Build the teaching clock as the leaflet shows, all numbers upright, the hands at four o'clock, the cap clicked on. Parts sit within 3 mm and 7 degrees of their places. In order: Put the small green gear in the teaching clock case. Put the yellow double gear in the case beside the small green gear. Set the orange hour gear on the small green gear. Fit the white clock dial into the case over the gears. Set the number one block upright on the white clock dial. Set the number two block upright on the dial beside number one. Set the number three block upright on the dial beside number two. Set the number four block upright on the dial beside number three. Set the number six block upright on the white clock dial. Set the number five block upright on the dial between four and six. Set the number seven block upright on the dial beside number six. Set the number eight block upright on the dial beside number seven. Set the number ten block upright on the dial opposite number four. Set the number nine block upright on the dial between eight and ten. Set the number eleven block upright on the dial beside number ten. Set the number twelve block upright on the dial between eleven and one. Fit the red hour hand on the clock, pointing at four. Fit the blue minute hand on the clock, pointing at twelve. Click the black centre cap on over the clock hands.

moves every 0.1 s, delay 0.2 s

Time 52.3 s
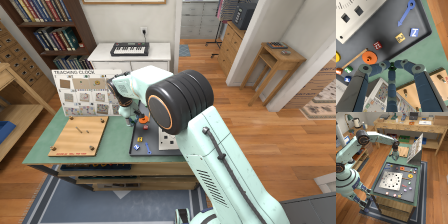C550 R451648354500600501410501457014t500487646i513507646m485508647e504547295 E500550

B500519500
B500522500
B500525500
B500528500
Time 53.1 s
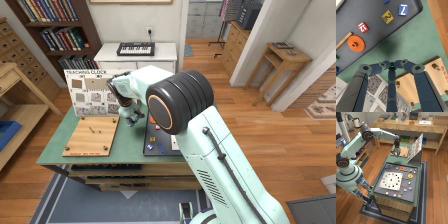C550 R451648354500600501410501457014t500487646i513507646m485508647e506547295 E500550

B501537500
B501538500
B500538500
B500538500
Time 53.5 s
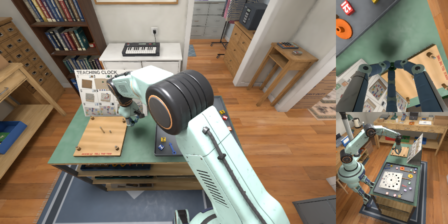C550 R451648354500600501410501457014t500487646i512507646m485507647e506547295 E500550

R500500499 B500537500
Rt500505498i494495496m508496497 B500537500
B500535500
B500535500
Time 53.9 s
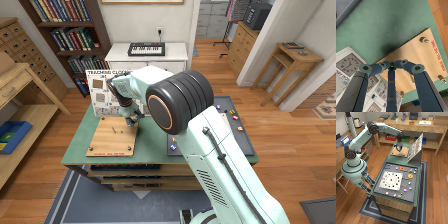C550 R451648354500600501410501457014t500487646i512507646m485507647e506547295 E500550

B500532500
B500530500
B500527500
B500523500
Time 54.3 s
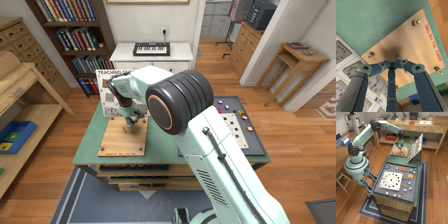C550 R451648354500600501410501457014t500486646i513507646m485507647e506547295 E500550

B500521500
B500517500
B500513500
B501510500
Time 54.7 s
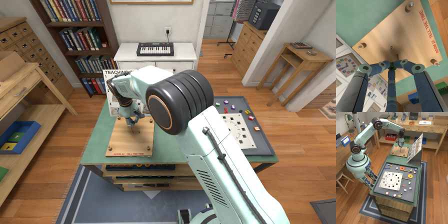C550 R452648354500600501410501457014t500486646i513506646m485507647e506547295 E500550

B501506500
hold
hold
hold
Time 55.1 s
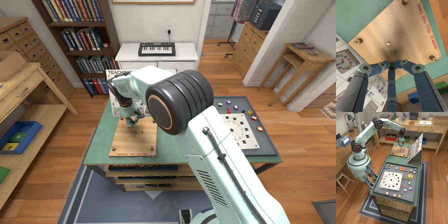C550 R452648354500600501410501457014t500486646i513506646m485507647e505547295 E500550

R500504500
R499508501500501500500
hold
R500501500
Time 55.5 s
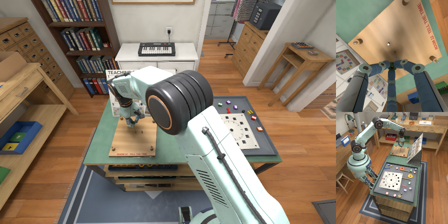C550 R451649354500600501410501457014t500486646i513506646m485507647e504548296 E500550

hold
hold
R499501494502500500500
R499503489503500500500
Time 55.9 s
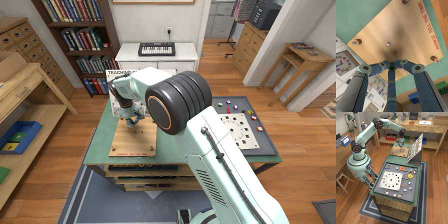C550 R451650354500600501409501457014t500486646i513506646m485507647e504548296 E500550

R499506491
R500509497501500500500
R500507500
Ri494496497m507496496
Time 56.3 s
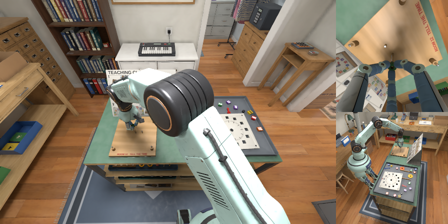C550 R451652351500600504410502457014t500486646i513506646m485507647e504546294 E500550

hold
hold
R500502500
R501503500500500499500
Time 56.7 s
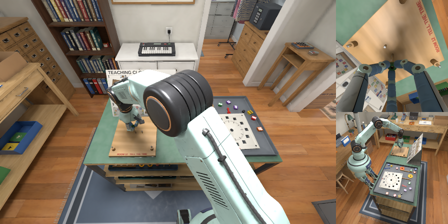C550 R451653351500600504409502458014t500486646i513506646m485507647e504547294 E500550

R501503500
R499502501
R499502501
R499502501
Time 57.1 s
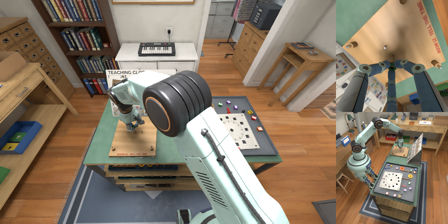C550 R451654351501600504409503458014t500486646i513506646m485507647e503547294 E500550

R500502500
R500504500t501506497m506496497
R500508500
R500513500
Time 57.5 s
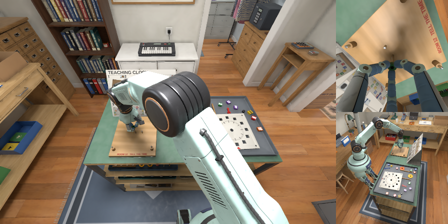C550 R451655351501600504410503458014t500486646i513506646m486507647e503548295 E500550

R500518500
R500522500
R500522500
R500519500
